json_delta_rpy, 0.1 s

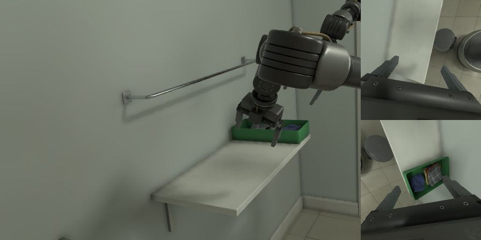R 515 -226 1034, 53 0 -85, 85 1 53, 110. L 497 250 1013, 38 -34 -86, -91 -1 -41, 110. Base. Camera 41 1253 1339, 57 -79 -23, -82 -56 -12

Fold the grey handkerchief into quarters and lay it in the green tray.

{"right": {"position": {"x": -0.3, "y": 0.4, "z": 0.4}}}
